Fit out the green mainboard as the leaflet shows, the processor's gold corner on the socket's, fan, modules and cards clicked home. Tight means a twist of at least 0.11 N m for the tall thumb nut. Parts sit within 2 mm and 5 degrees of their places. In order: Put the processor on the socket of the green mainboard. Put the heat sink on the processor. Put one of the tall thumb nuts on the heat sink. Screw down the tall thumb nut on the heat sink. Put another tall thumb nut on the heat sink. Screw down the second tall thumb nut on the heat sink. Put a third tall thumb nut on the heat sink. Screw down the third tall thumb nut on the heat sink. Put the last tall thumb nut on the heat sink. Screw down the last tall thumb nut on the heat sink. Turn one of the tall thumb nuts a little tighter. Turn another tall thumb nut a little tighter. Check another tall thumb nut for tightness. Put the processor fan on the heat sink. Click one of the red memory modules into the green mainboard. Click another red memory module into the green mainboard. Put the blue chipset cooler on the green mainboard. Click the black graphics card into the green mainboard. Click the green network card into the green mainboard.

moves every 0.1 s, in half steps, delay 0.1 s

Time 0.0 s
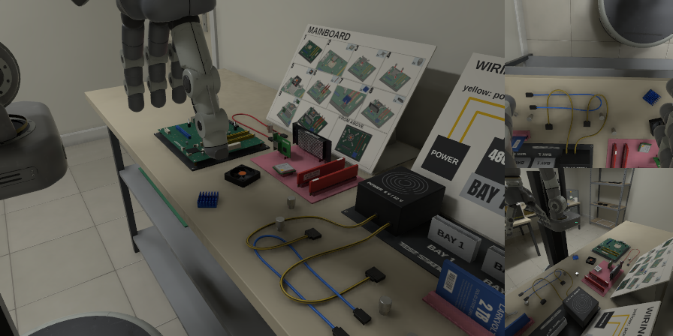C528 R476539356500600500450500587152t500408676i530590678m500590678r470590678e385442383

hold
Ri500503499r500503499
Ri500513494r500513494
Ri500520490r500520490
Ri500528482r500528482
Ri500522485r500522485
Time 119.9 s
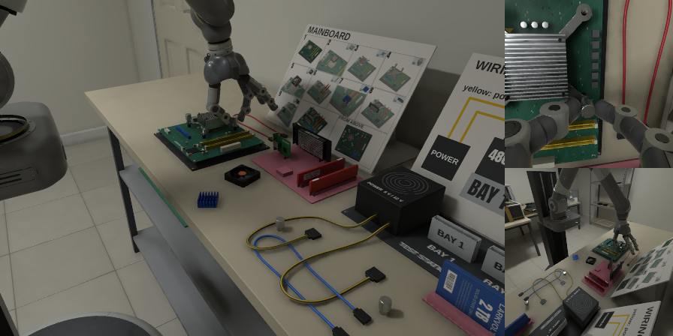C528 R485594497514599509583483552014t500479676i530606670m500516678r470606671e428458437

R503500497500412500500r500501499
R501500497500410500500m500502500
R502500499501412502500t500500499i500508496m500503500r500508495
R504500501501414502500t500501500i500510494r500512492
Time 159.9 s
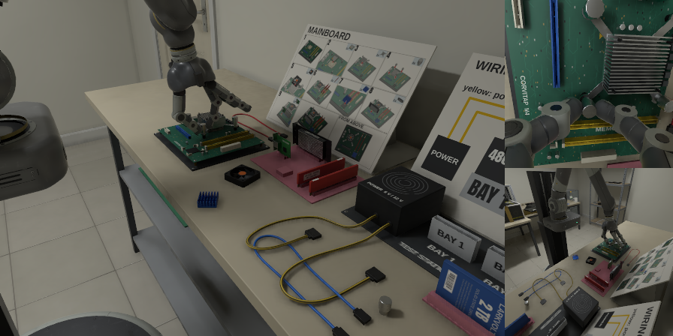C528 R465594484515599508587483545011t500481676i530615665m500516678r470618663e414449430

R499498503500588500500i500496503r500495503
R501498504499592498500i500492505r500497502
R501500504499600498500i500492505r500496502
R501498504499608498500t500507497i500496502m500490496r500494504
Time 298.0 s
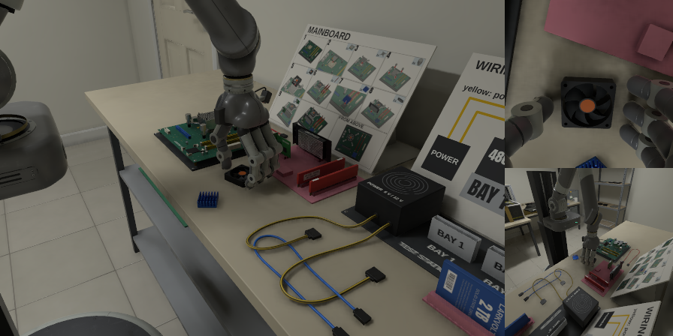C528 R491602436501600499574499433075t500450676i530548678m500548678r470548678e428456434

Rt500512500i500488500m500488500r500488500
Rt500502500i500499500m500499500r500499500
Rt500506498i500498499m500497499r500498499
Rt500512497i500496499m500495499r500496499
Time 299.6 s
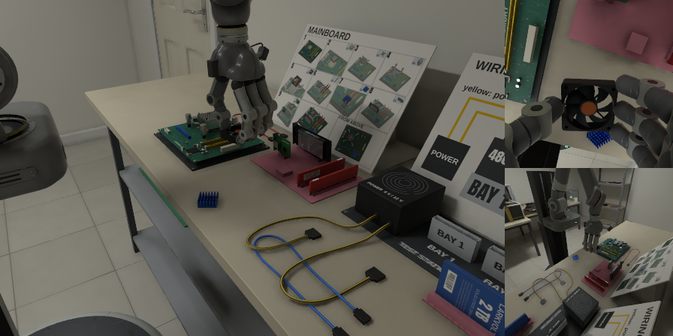C528 R489576442502600499572498431054t500461676i530536678m500538678r470536678e411447426

R465494608499512503500
R465500610501514502500
R463502609500514500500
R462500607500514500500
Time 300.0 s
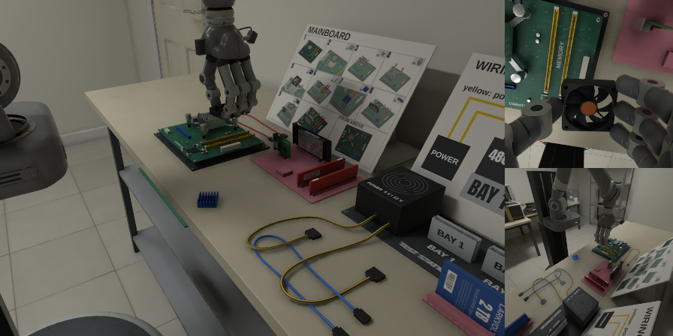C528 R481573465501600498565498424054t500461676i530536678m500538678r470536678e407448432

R464500606502514499500
R466500606502512499500
R469508596501512502500
R473520580501510502500
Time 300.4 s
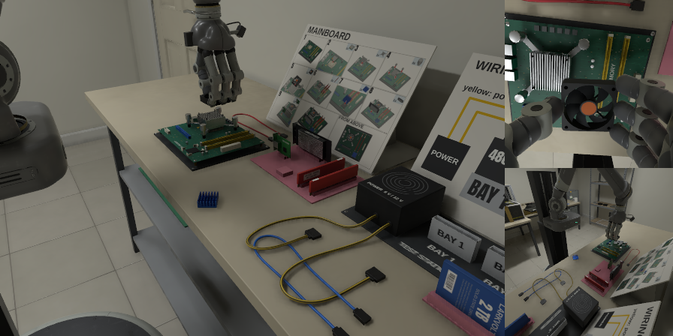C528 R473574489502600498556497417054t500461676i530536678m500538678r470536678e405451442

R485536546502504499500
R495542515
R499528498
hold
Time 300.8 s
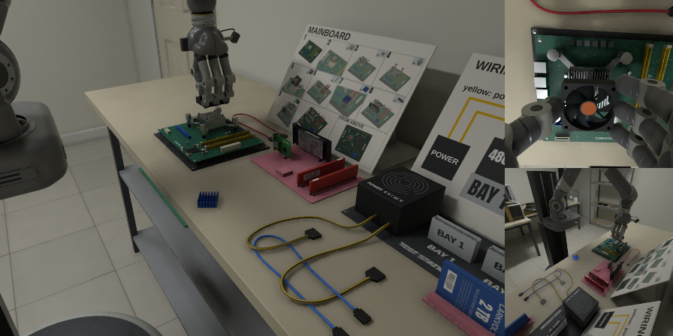C528 R469581501501600498552497415054t500461676i530536678m500538678r470536678e405456451

hold
hold
hold
R500510500500502500500t500517496i500492498m500490498r500492498
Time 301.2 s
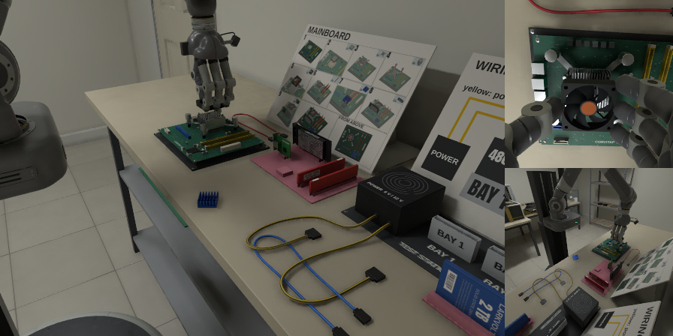C528 R469582501501600498552498415054t500461676i530536678m500538678r470536678e405456451

R500520500t500527492i500486497m500484497r500486497
R500522500t500531490i500484496m500482496r500484496
R500514500t500531490m500481496r500483496
R499510498501502497500t500531490i500483496
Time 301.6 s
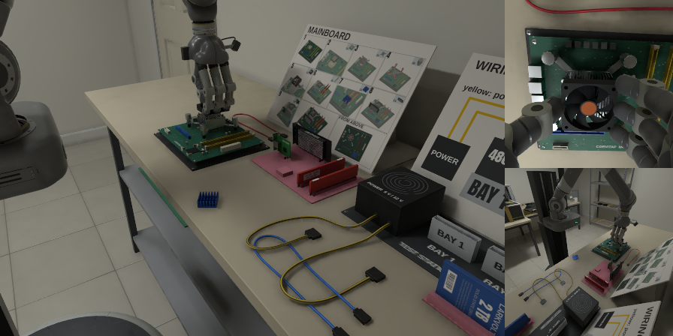C528 R469585501501600498552498414053t500461675i530536678m500537678r470536678e406457452

R499508498
R500506500500500500500
R500506500
R500508500
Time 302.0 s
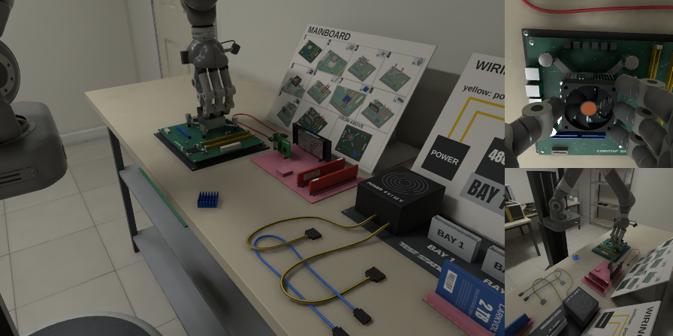C528 R469587501502600498551498414052t500461675i530536678m500537678r470536678e406458453

R500508500
R500508500
R500510500
R500512500
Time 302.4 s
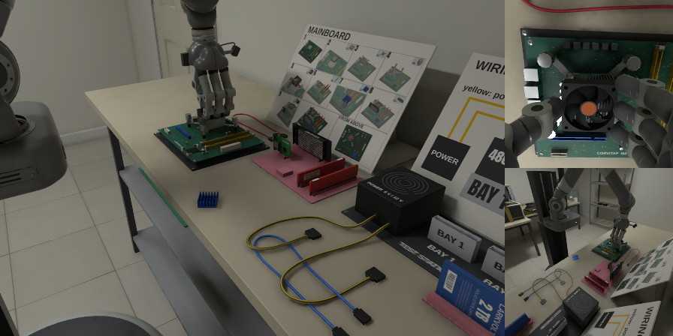C528 R469588501502600498551498414052t500461675i530536678m500537678r470535678e407458454

R500516500
R500518500
R502520499
hold
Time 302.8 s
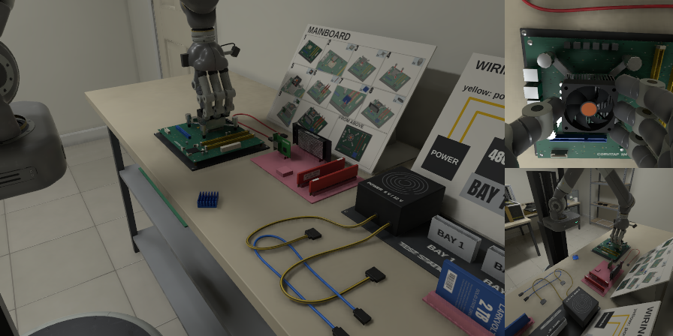C528 R469589501502600499551498414052t500462675i530536678m500537678r470536678e407458454

hold
R502510499
R502504499
R502504499
hold
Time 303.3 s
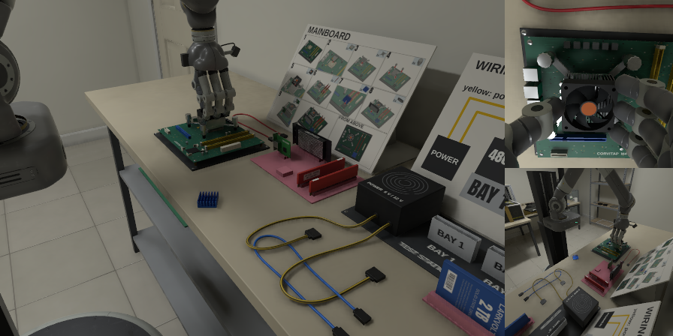C528 R469589501502600498551497414052t500461675i530536678m500537678r470535678e407458454

hold
R502502499
R502500499t500524493i500488497m500487497r500488497
Rt500508498i500496499m500495499r500496499
Rt500499500i500501500m500501500r500501500
Rt500498500i500502500m500502500r500502500
Rt500497500i500503500m500503500r500503500
Rt500497500i500504500m500504500r500504500
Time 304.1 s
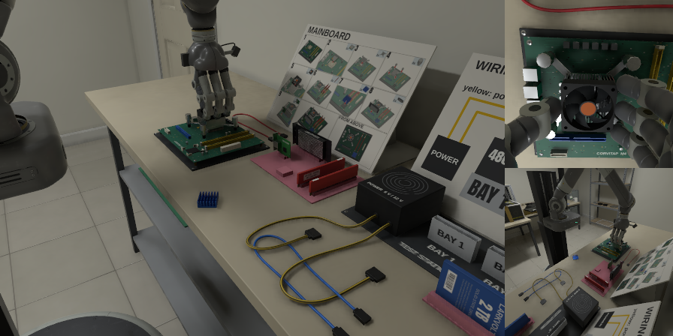C528 R469588501502600498551498414057t500458675i530537678m500539678r470537678e407458454

Rt500494500i500507500m500506500r500507500
Rt500494500m500504500
Rt500497500
hold
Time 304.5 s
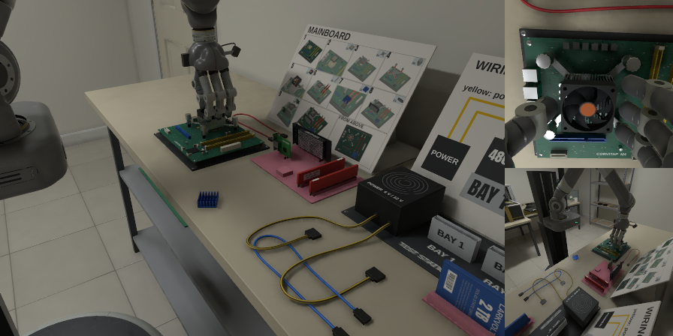C528 R469589501502600498551498414067t500453675i530543678m500544678r470543678e407458454

R500498500
R500486500
R500474500
R500480500
hold
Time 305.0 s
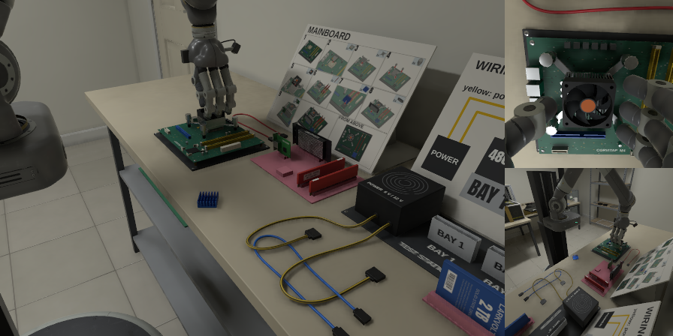C528 R469585501502600499551498414067t500453675i530544678m500544678r470544678e406457452

hold
hold
Rm500501500
Rt500493503i500513502m500507502r500513502
Rt500478505i500538501m500522504r500537501
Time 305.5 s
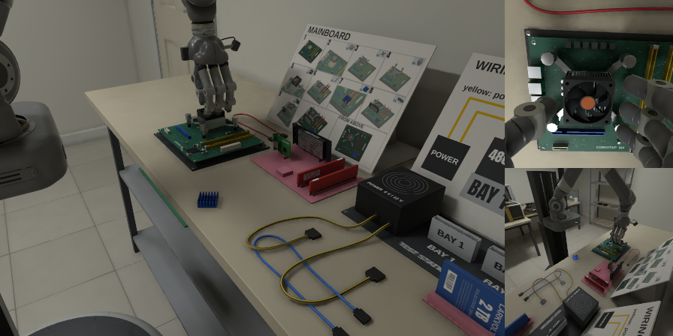C528 R469585501502600498551498414067t500453675i530544678m500544678r470544678e406457452

Rt500464503i500556494m500532502r500556494
Rt500461498i500558484m500538498r500558484
Rt500473496i500540483m500528496r500540483
Ri500522487m500516497r500522487
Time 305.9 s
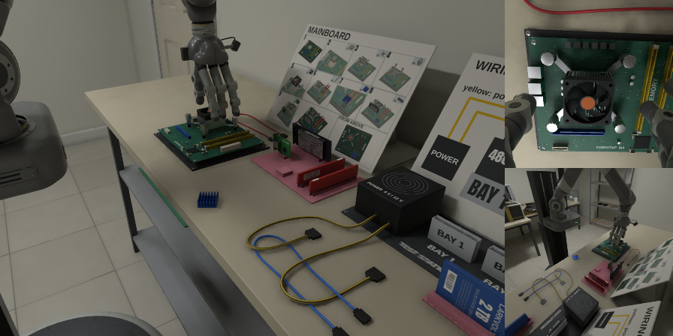C528 R469585501502600498551498414129t500423680i530597675m500575681r470597675e406457452

Rt500493498i500513490r500513491
Ri500510492r500510493
R500494500t500502499m500496500
R500470500t500504500m500495500
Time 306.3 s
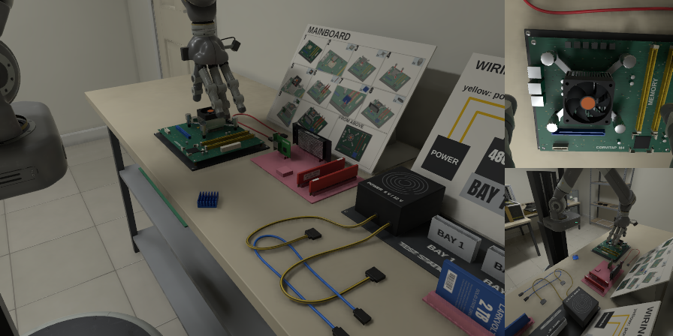C528 R469585501502600498551498414152t500408676i530621660m500591678r470622659e406457452

R504448494500502500500t500504500r500501499
R528452466500518500500t500504500m500496500
R557470439500536500500t500503501i500498501m500495502r500501499
R574486422501546502500t500512504i500495505m500480505r500498501e519502493
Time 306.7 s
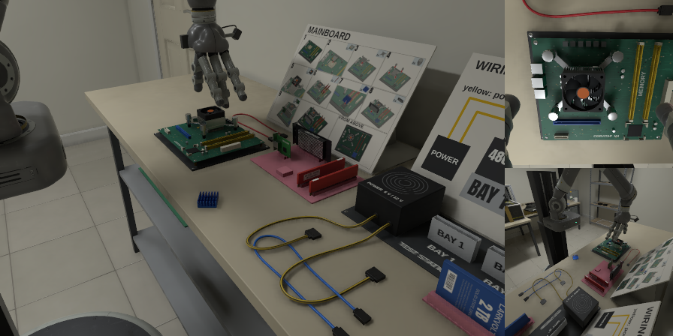C528 R471576498502600498546498411149t500413676i530625656m500585678r470623658e404454448

R578496415501548502500t500501500i500499500m500497501r500502498
R578500415500548500500t500509502i500497503m500485502r500499500
R578500415500550500500t500496497i500503498m500509496r500505495
R577500413500550500500t500502500i500500501m500497500r500503497
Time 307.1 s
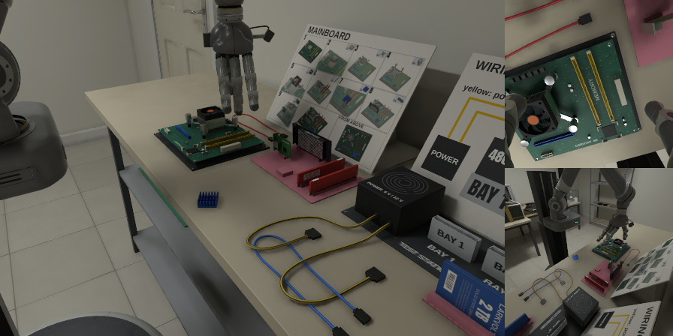C528 R489574479501600499511499401132t500419678i530622659m500574681r470620661e410455446

R577500413500548500500t500495498i500502498m500511497r500503497
R578500415500548500500
R578500415499550498500r500503497
R578500415499550498500
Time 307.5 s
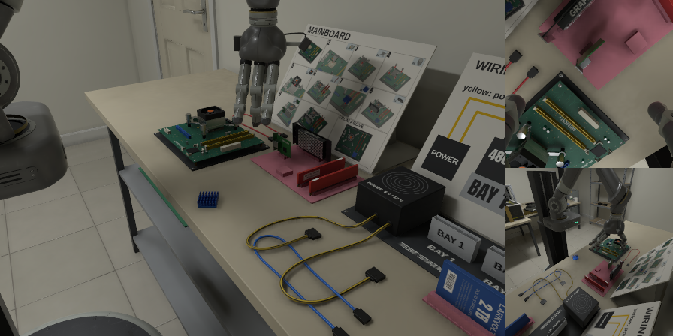C528 R506574460499600499472499404139t500417677i530623658m500579679r470617664e420459446

R577500413500548500500t500499499
R579500412502548499500
R578502415501550497500
R574504416499548498500r500506495
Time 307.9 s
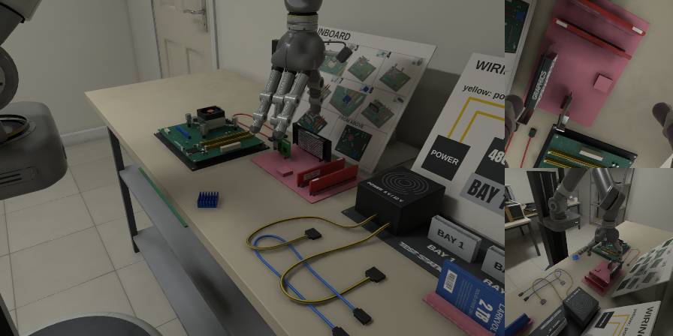C528 R524574441499600500438499422143t500416676i530625657m500582678r470616665e434466446

R567514425499542498500
R547538447501530497500
R525558474501516497500r500505496
R508560493r500505496
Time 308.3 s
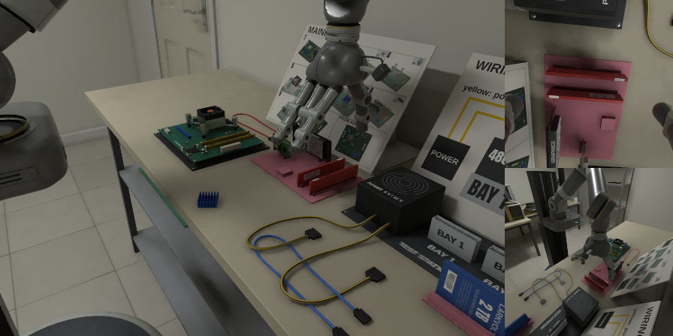C528 R538579425499600500416499446143t500416676i530625657m500582678r470618663e447476443

R500552500r500505496
R497530499r500504496
R500508500r500503497
hold
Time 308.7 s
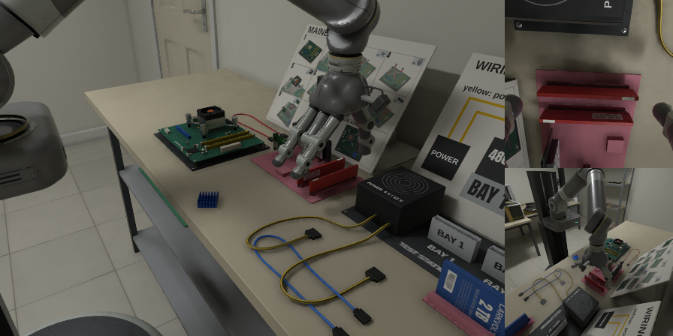C528 R539589424500600500415500448143t500416676i530625657m500582678r470623659e451481444

hold
hold
R500518500
R500538500
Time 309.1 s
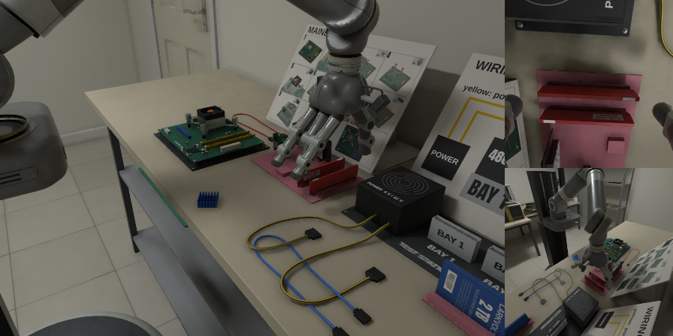C528 R539590424500600500415500448143t500415676i530625657m500582678r470624657e451481444

R500544500
R500536500t500505500m500497500
R499520498m500496500
Rt500505500m500496500
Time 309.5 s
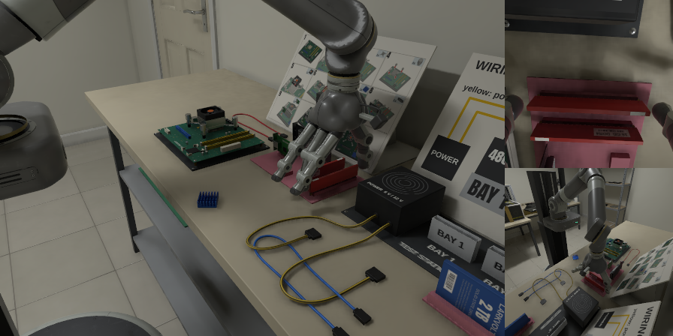C528 R539598424500600500415500448139t500418676i530625657m500580678r470625657e454485445

Rt500503500m500496500
Rt500502500m500496500
Rt500502500m500496500
Rt500503500m500496500
Rt500501500m500498500
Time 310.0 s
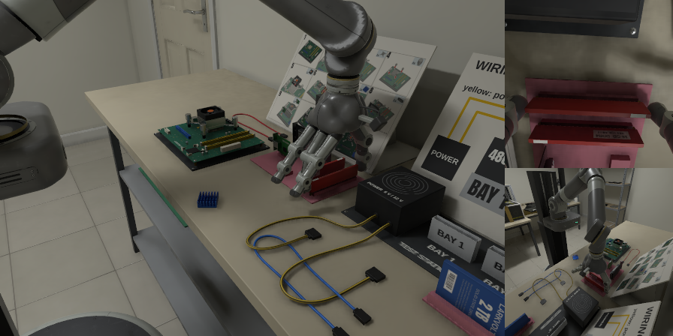C528 R539599424500600500415500448130t500422676i530625657m500575678r470625657e454485445

Rt500506502i500495504m500489502r500496504
Rt500512503i500493506m500480503r500493506
Rt500514503i500493506m500477503r500493506
Rt500516502i500492506m500477501r500492506
R500498500i500492506r500492506
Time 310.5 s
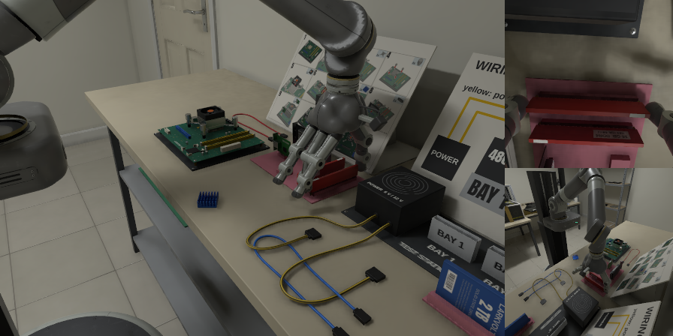C528 R539599424500600500415500448126t500423677i530619662m500573679r470619662e454485445

R500482500i500492506r500492506
R500460500i500492505r500492505
R498436501i500492505m500476502r500492505
R496422506501492502500t500514502i500492505r500492505
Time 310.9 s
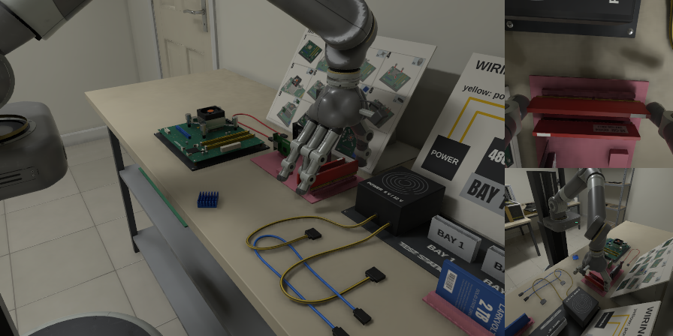C528 R539594424500600500415500448126t500424676i530610668m500573678r470610668e452483445

R477428523501464502500i500492505r500492505
R457446541498436501500i500492504
R443470554498416501500
R439490560500408500500
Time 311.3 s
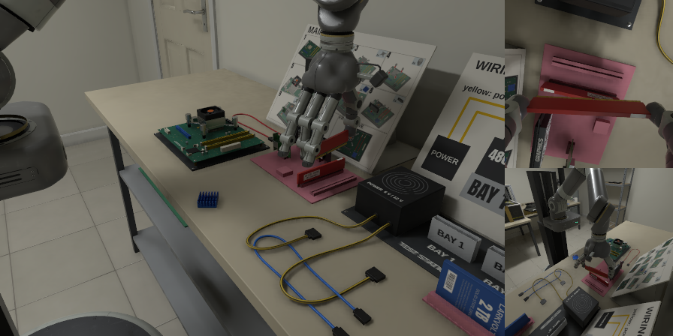C528 R534579429500600500432500427126t500424676i530600674m500573678r470601674e444472443

R439500560501406502500i500497501
R437500561499404503500
R438500563500406500500
R437500561501406502500
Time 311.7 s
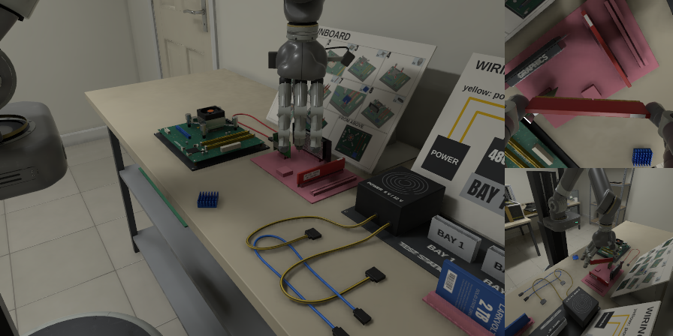C528 R520578442500600500499500400126t500423676i530596676m500573679r470600675e433462440

R436498559499406503500
R437500561501406502500
R437500561501406502500
R437500561500406500500
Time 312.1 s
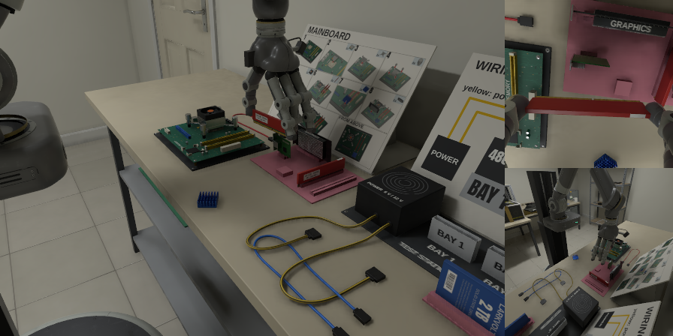C528 R506578456500600500567500426126t500423676i530595676m500573679r470600675e425456436

R437500561500406500500
R439498560501406502500
R439498560501406502500
R438504558501410502500
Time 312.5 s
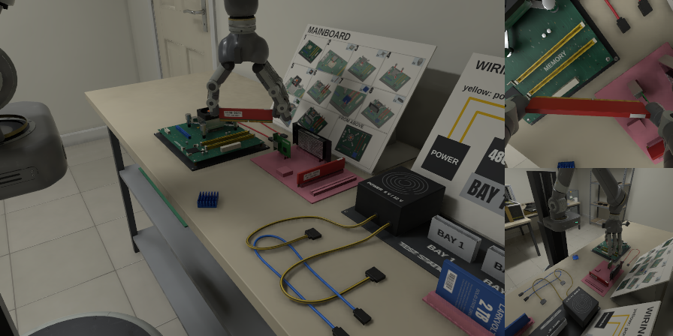C528 R492578470501600500600499492126t500423676i530595676m500573679r470600675e419452433

R447520549501424502500
R463538534501444502500
R481550519500470500500
R494548506
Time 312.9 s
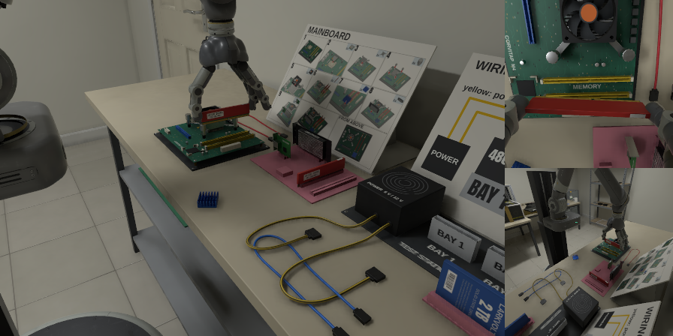C528 R480583480500600500587500549126t500423676i530595676m500573679r470600675e418452434

R500528500
R501508497
hold
hold
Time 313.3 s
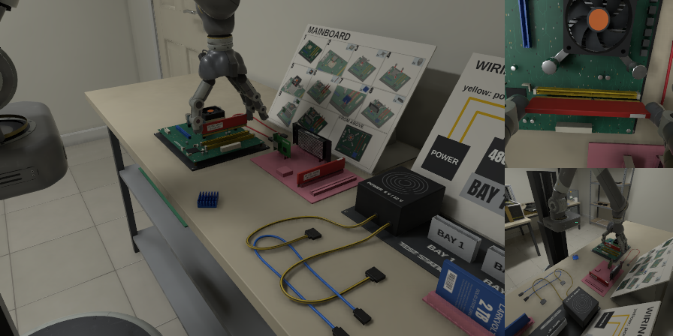C528 R480589481500600500585500552126t500423676i530595676m500573679r470600675e421454436

hold
R502512499501500502500t500524502i500502499m500463500r500501499
R502524499t500534501m500448496
R500522500t500535501i500501500m500447496r500500499
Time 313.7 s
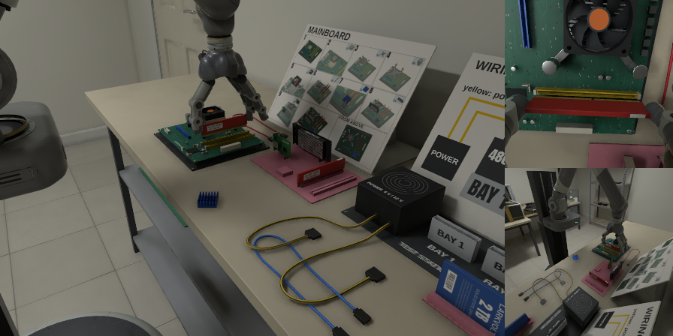C528 R480590481500600500585500552126t500423676i530595676m500572679r470600675e422455437

R498512501i500499501m500447496r500498501
R500506500t500535501r500496501
R500510500r500495502
R500512500
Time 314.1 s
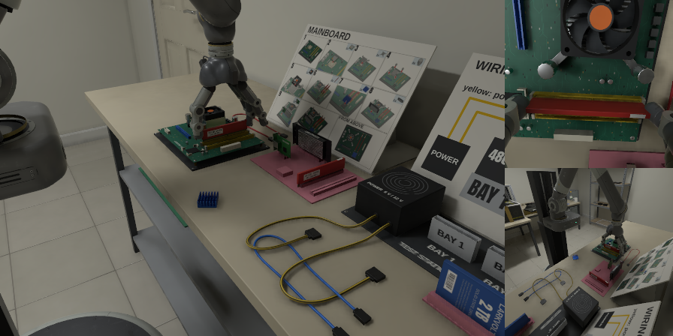C528 R480593481500600500585500552125t500424676i530596676m500572678r470598675e423456438

R500514500
R500518500
R500520500
R500520500
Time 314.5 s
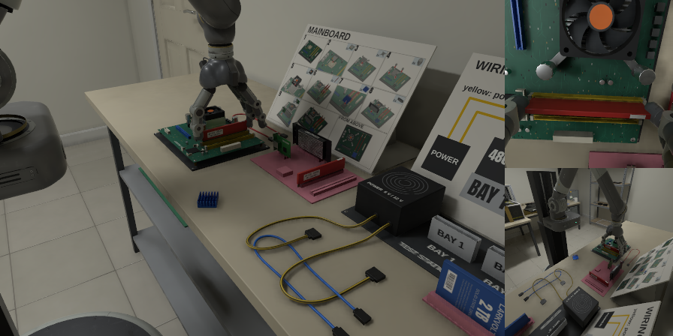C528 R480594481500600501585500552125t500423676i530595676m500571678r470595676e424456438

R500522500
R500518500
R500516500
R500510500
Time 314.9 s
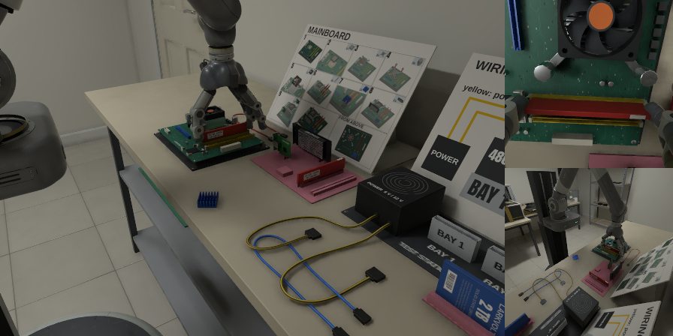C528 R480595481500600501585500552125t500423676i530595676m500571678r470595676e424457439

R500502500
hold
hold
hold
R500502500
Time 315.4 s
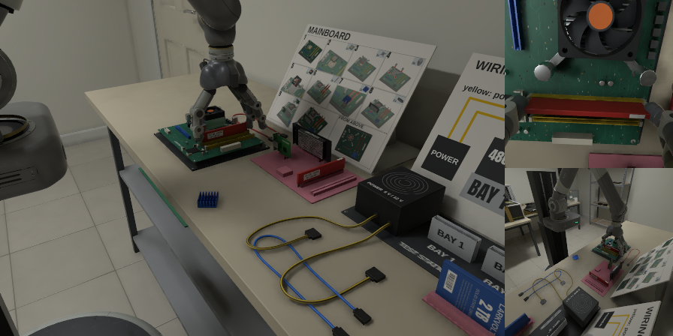C528 R480595481500600501585500552125t500423676i530595676m500571678r470595676e424456438

R500500500t500527502m500460499
Rt500509502m500486502
Rt500499500m500501500
Rt500498500m500502500
Rt500497500m500503500
Rt500496500m500503500
Rt500494500i500514492m500508500r500514493
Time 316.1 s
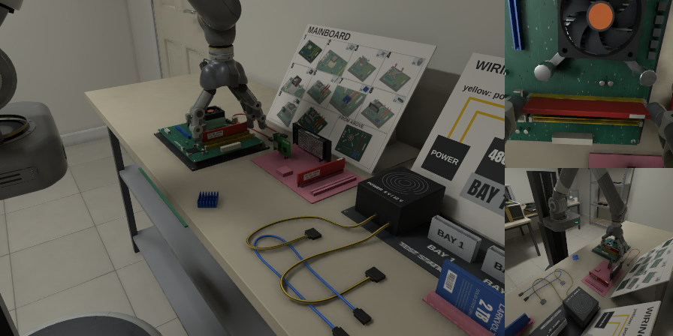C528 R480595481500600501585500552132t500419676i530595676m500575678r470595676e424456438

Rt500497500i500522487m500506500r500520489
Rt500499500i500523486r500522486
Ri500516489r500516489
R500496500i500509492m500501500r500512491
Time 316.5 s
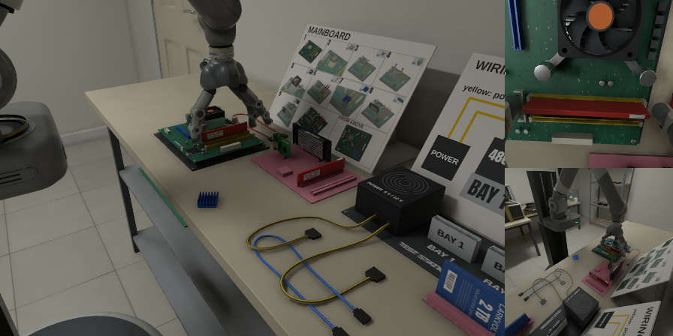C528 R480595481500600500585500552142t500416675i530617664m500581678r470614665e424456438

R500472500t500499500i500506495
R501446497500504500500m500501500r500503497
R510432488500520500500i500505496
R522436479498538501500i500503497r500501499
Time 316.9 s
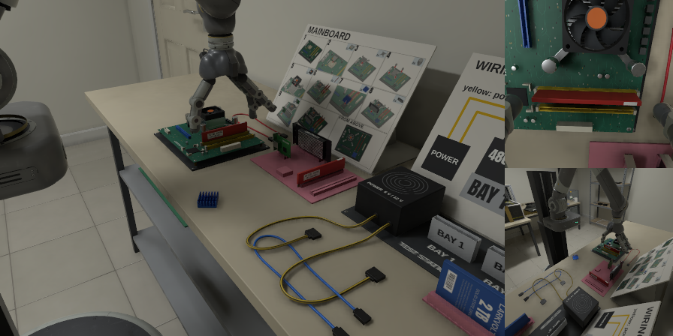C528 R480587481500600501587500549144t500415676i530623659m500582678r470623659e421454436

R540462464499564503500r500504496
R555488453501588502500
R559500447500596500500r500504496
R559500447500598500500r500503497
